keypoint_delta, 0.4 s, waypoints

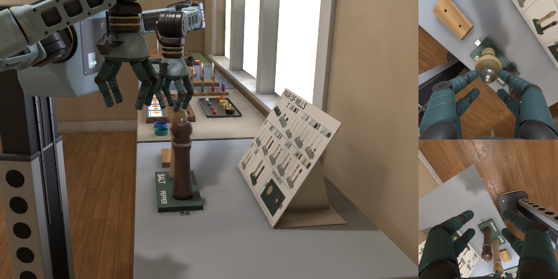R -160 200 873, 0 100 0, -95 0 32, 48, tips 18 -32 131, 19 32 131, -19 32 131, -19 -32 131. L -98 293 1228, 0 100 0, 80 1 -60, 32, tips 19 24 131, 19 -24 131, -19 -24 131, -19 24 131. Base. Camera 542, 0 31 95, 100 -1 0

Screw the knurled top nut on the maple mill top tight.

R500500500495500501504500498t500500500i500500500m500500500r500500500 L519500499501500551500501446t500500500i500500500m500500500r500500500 B500500500
